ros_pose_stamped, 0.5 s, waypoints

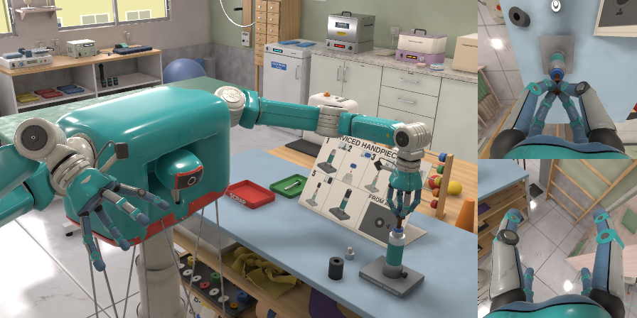R 351 -353 446, 74 20 -64, -2 -95 -31, 126, tips 0 -73 123, 72 0 123, 0 72 123, -72 0 123. L 546 395 225, 0 -1 -100, -55 84 -1, 7, tips 0 10 123, 10 0 124, 0 -10 123, -10 0 123. Base. Camera 906 -789 869, -56 73 -39, 79 61 0
right_pose: {position: {x: 0.3506, y: -0.3534, z: 0.4464}, orientation: {x: -0.904, y: 0.071, z: -0.397, w: 0.141}}
right_gripper: {position: 0.1261}
right_thumb: {thumb_x: 0.0000, thumb_y: -0.0726, thumb_z: 0.1232}
right_index: {index_x: 0.0724, index_y: 0.0000, index_z: 0.1233}
right_middle: {middle_x: 0.0000, middle_y: 0.0724, middle_z: 0.1233}
right_ring: {ring_x: -0.0724, ring_y: 0.0000, ring_z: 0.1233}
left_pose: {position: {x: 0.5459, y: 0.3947, z: 0.2250}, orientation: {x: -0.286, y: 0.958, z: -0.004, w: 0.001}}
left_gripper: {position: 0.0067}
left_thumb: {thumb_x: 0.0000, thumb_y: 0.0097, thumb_z: 0.1230}
left_index: {index_x: 0.0101, index_y: 0.0000, index_z: 0.1237}
left_middle: {middle_x: 0.0000, middle_y: -0.0104, middle_z: 0.1230}
left_ring: {ring_x: -0.0100, ring_y: 0.0000, ring_z: 0.1229}
base: {forward: 0.0000, left: 0.0000, turn_left: 0.000}

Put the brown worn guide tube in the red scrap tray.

right_pose: {position: {x: 0.3507, y: -0.3530, z: 0.4458}, orientation: {x: -0.903, y: 0.072, z: -0.399, w: 0.140}}
right_middle: {middle_x: 0.0000, middle_y: 0.0723, middle_z: 0.1233}
left_pose: {position: {x: 0.5395, y: 0.3953, z: 0.3015}, orientation: {x: -0.283, y: 0.959, z: -0.001, w: 0.002}}
left_gripper: {position: 0.0000}
left_thumb: {thumb_x: 0.0000, thumb_y: -0.0043, thumb_z: 0.1140}
left_index: {index_x: -0.0120, index_y: 0.0000, index_z: 0.1097}
left_middle: {middle_x: 0.0000, middle_y: 0.0096, middle_z: 0.1100}
left_ring: {ring_x: 0.0100, ring_y: 0.0000, ring_z: 0.1090}
